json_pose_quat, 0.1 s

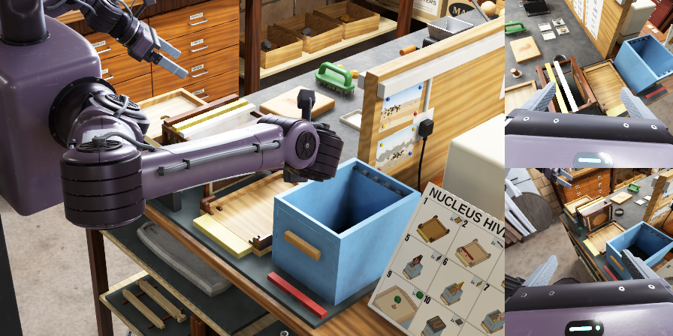R 345 -320 456, 35 78 -51, 89 -45 -7, 110. L 513 224 386, 69 -37 -62, -46 -89 3, 110. Base. Camera -432 -1163 1148, 55 64 -53, 77 -64 2
{"right": {"position": [0.345, -0.320, 0.456], "rotation": [0.285, -0.749, -0.441, -0.404], "gripper": 0.110}, "left": {"position": [0.513, 0.224, 0.386], "rotation": [0.114, 0.876, -0.208, 0.419], "gripper": 0.110}, "base": [0.000, 0.000, 0.000]}

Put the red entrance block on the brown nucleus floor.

{"right": {"position": [0.344, -0.318, 0.457], "rotation": [0.284, -0.749, -0.442, -0.404]}, "left": {"position": [0.513, 0.226, 0.386], "rotation": [0.115, 0.876, -0.207, 0.420]}, "base": [0.021, -0.035, 0.007]}
